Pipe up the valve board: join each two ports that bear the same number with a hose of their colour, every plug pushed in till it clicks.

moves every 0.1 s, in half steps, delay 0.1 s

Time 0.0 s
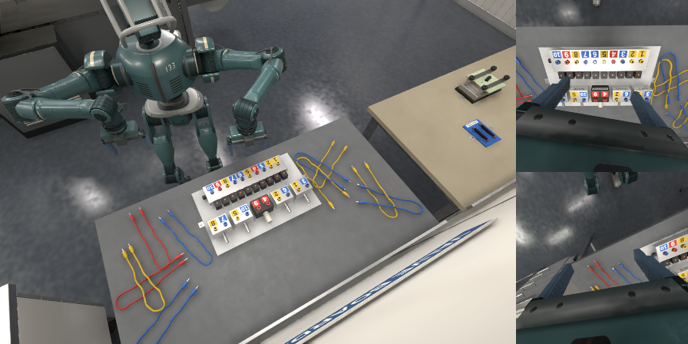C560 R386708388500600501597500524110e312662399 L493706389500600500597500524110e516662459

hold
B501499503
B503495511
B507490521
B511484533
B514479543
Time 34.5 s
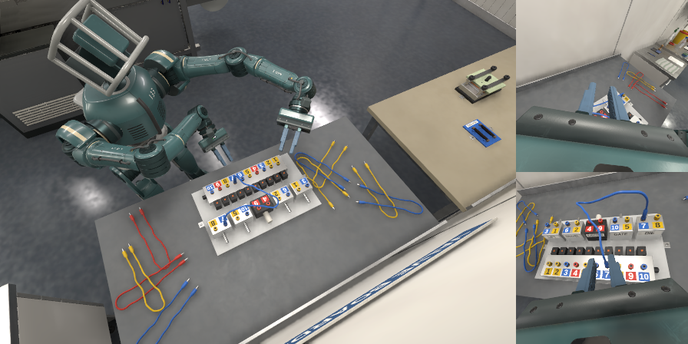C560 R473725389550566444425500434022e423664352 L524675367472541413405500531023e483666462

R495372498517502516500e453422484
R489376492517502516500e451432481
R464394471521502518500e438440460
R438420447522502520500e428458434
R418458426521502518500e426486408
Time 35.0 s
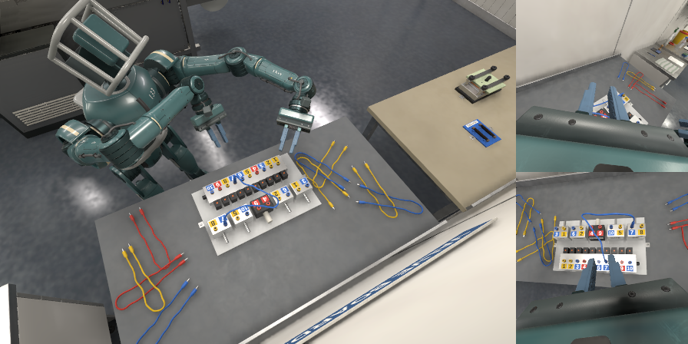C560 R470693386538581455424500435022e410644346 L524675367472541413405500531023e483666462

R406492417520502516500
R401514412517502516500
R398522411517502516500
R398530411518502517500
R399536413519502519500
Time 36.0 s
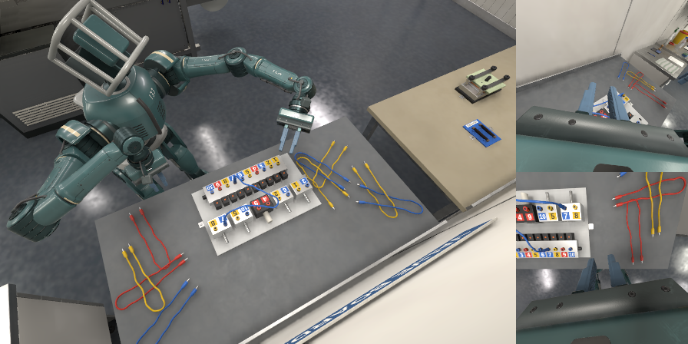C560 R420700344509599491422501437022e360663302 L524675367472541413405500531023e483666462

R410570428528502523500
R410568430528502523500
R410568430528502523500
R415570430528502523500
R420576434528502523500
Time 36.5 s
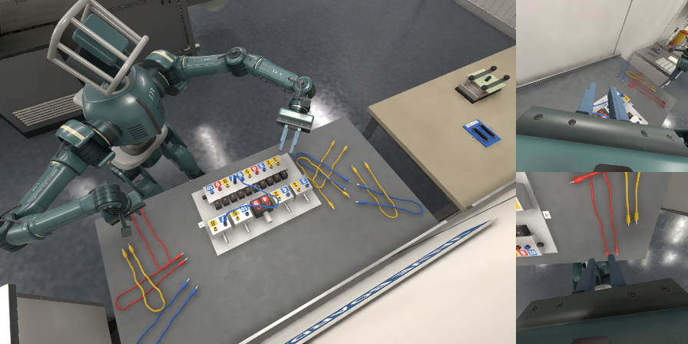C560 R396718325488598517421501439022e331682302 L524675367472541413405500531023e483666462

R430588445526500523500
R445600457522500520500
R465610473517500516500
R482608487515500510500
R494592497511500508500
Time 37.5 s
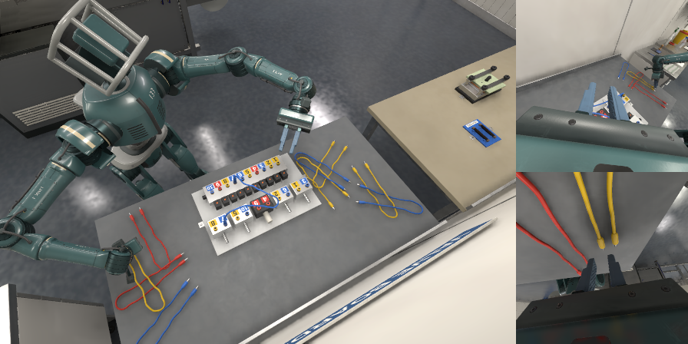C560 R379758312467584543420500440022e326690303 L524675367472541413405500531023e483666462

hold
hold
hold
R499516498500498500500
R498532496499498498500
R498542496
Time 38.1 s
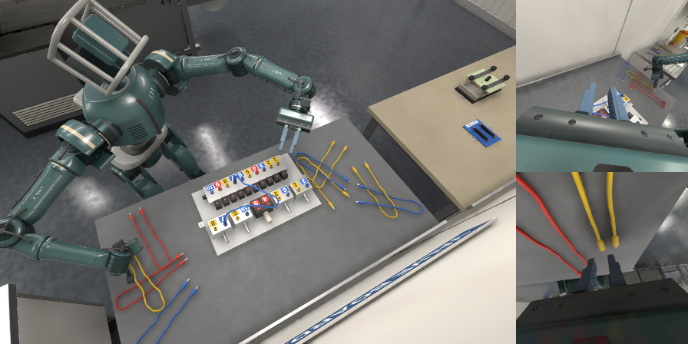C560 R378760312468584543420500440022e326690303 L524675367472541413405500531023e483666462

R500540496
R501530497
R500518500
R501508502
hold
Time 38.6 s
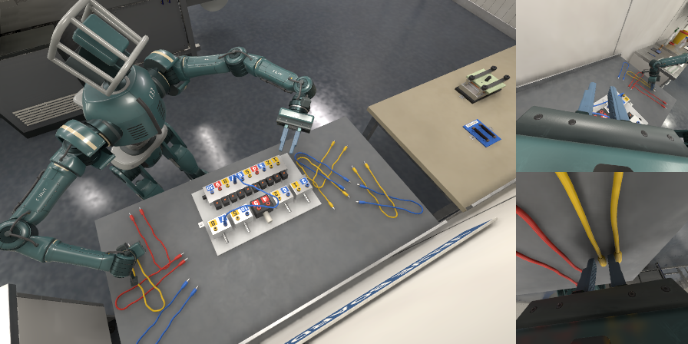C560 R378768312468585543420500440022e328691302 L524675367472541413405500531023e483666462

R500500500
hold
R500500500498500501478 L500500500500500500509
hold
hold
hold
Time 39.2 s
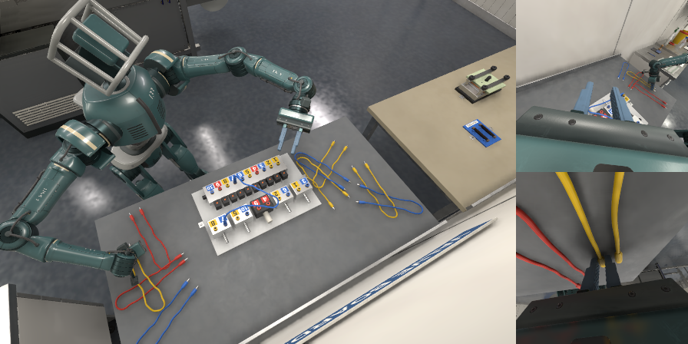C560 R378768312468585542420500440011e329691302 L524675367472541413405500531032e483666462

R500498500
R500486500
R500468500499498498500
R503450501495498496500
R507436501492498493500
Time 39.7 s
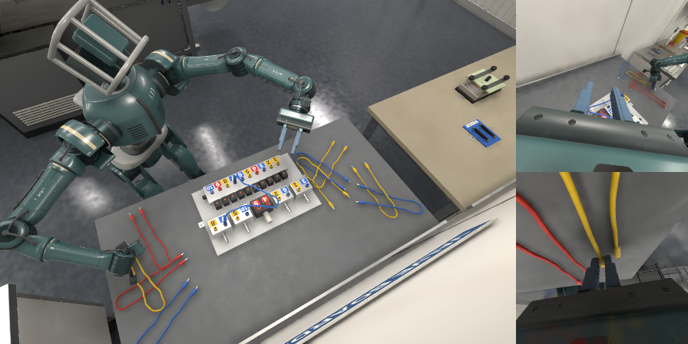C560 R379764312468585541421500439011e327691303 L524675367472541413405500531032e483666462

R513430502487496489500
R519430506481494485500
R524426507477494483500
R528424506475494479500
R528420506474492477500
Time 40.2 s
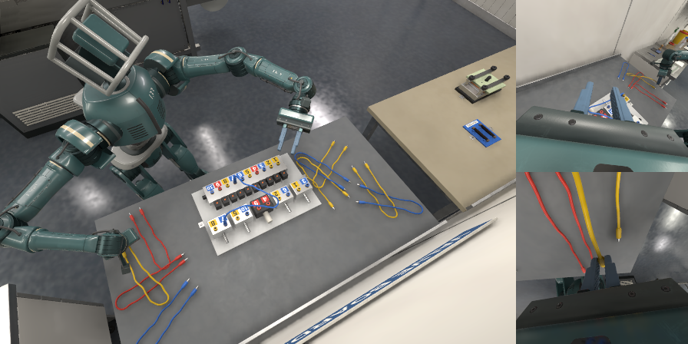C560 R384743313480595523424500435011e320688306 L524675367472541413405500531032e483666462

R529418507474492477500
R532412508473492476500
R533408507472492474500
R535404506472490472500
R536400508472490472500
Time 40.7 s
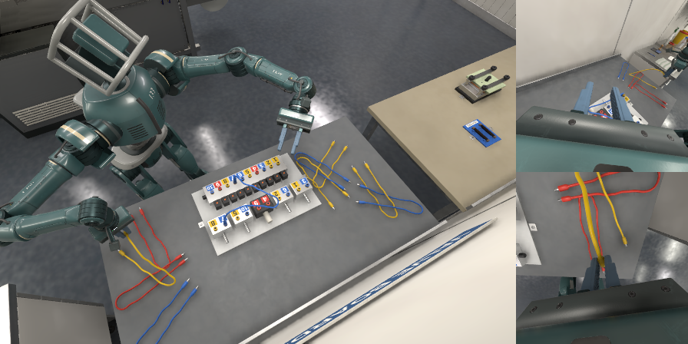C560 R392722314500600500428500430011e319686306 L524675367472541413405500531032e483666462

R537396510473492471500
R538390512473492471500e529472491
R538386512473490471500e534460491
R538382512474490473500 L496500500
R538380512479492473500 L476502502498506501500
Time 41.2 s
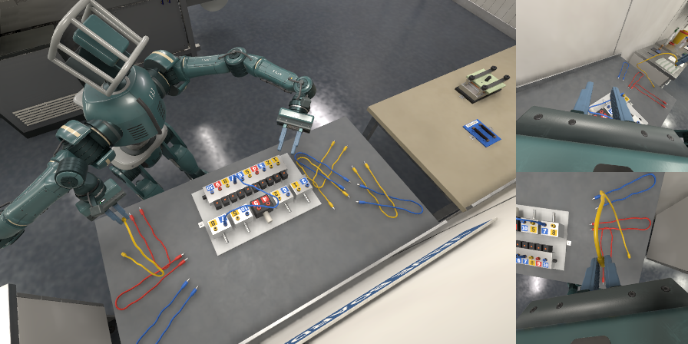C560 R402693317526594477435500424011e326680303 L524675367472541413405500531032e483666462

R538378512480492475500 L450504504495512503500
R537376514480492475500 L415506507493522504500
R535376515481492476500 L392508510490528503500
R535376515483492477500e529430516 L383508510491530505500
R534376513483492477500e516422526 L388508510491528505500e503508539
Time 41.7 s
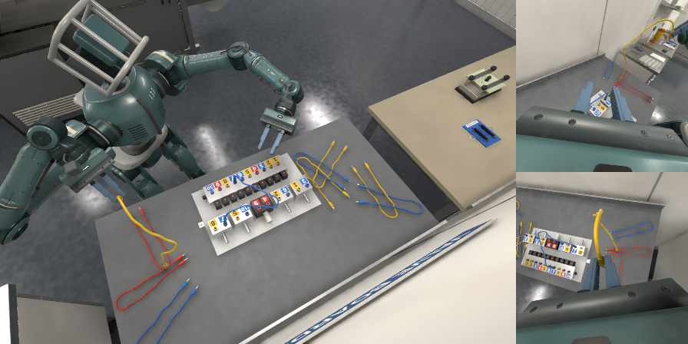C560 R411661321548581465440500420011e339666303 L505677368457535417411500546032e485667472

R535374515483494477500e520428528 L413506508493522504500e502504526
R535376515485494476500e532438526 L446504506495514503500
R537378514485494476500e532444526 L474504502
R532386513486492478500
R522414511489494483500
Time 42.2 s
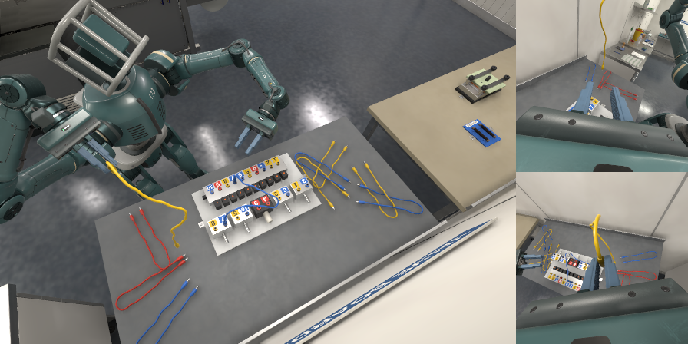C560 R421629324564564458445500416011e346648310 L489678370445530422418500558032e485668479

R514444506492496489500
R508474502
hold
R500500500
hold
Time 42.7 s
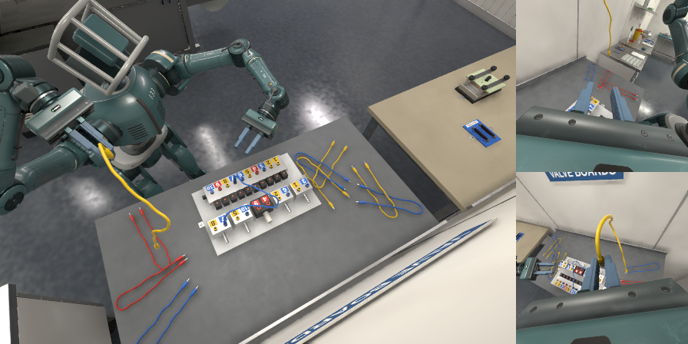C560 R423618325570558457448500415011e350642313 L489678370445530422418500558032e485668479

hold
hold
hold
hold
hold
